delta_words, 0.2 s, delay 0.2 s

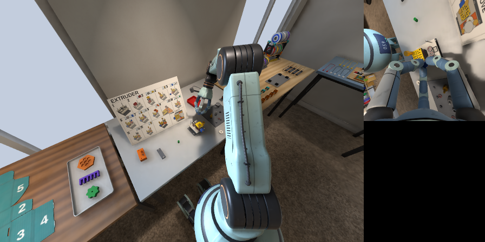R 109 547 514, -27 83 -49, 29 56 78, 9, tips 0 -10 144, 13 5 145, -13 4 145. Base. Head -36 51. Camera 1463, 0 78 63, 100 0 0

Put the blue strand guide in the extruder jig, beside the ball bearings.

R left 25 down 9 near 9 tipnear 3 ccw 48 tipleft 2 close 9t500500500i493498497m507499497 B500500500 E501500
